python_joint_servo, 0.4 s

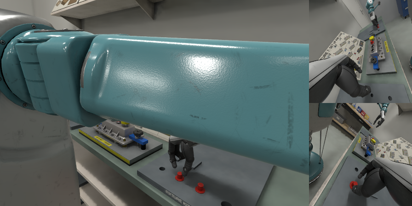R joints 106 94 -115 129 100 -45 -37, 342 -302 55, -1 0 -100, 45 89 0, 14, tips 15 26 124, 15 68 126, 7 43 74. L joints 120 65 -112 100 123 -57 -42, 492 273 174, 0 -1 -100, -40 92 0, 30, tips 15 -16 124, 15 -78 125, 7 -44 74. Torso joints 292. Base. Camera -76 -456 355, 84 49 -25, 51 -86 4
right.servo_j([1.845, 1.632, -2.013, 2.258, 1.752, -0.791, -0.648])
right.gripper.move(0.014)
right.move_thumb(0.015, 0.026, 0.124)
right.move_index(0.015, 0.068, 0.126)
right.move_middle(0.007, 0.043, 0.074)
left.servo_j([2.096, 1.131, -1.951, 1.737, 2.142, -0.997, -0.725])
left.gripper.move(0.030)
left.move_thumb(0.015, -0.016, 0.124)
left.move_index(0.015, -0.078, 0.125)
left.move_middle(0.007, -0.044, 0.074)
torso.move(0.292)
base.move(0.000, 0.000, 0.000)

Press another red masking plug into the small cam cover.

right.servo_j([1.805, 1.608, -2.041, 2.224, 1.744, -0.733, -0.681])
right.move_thumb(0.015, 0.026, 0.125)
right.move_index(0.015, 0.067, 0.126)
right.move_middle(0.007, 0.044, 0.074)
left.gripper.move(0.029)
left.move_thumb(0.016, -0.016, 0.124)
left.move_index(0.015, -0.077, 0.125)
